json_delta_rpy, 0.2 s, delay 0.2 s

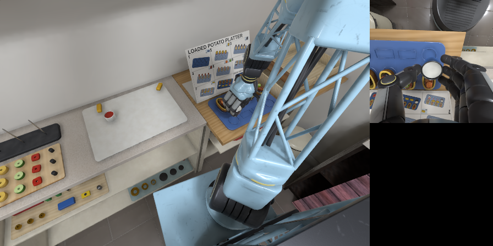R 430 -254 119, 0 1 -100, -12 99 1, 48, tips 0 -35 175, 30 30 177, 0 36 178, -30 29 177. Camera 8 178 761, 54 -20 -82, -35 -94 0

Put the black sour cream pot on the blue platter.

{"arm": {"position": {"x": -0.4, "y": 0.5, "z": -0.6}, "rotation": {"roll": -0.1, "pitch": 0.1, "yaw": 0.4}, "grip": 0.21}}
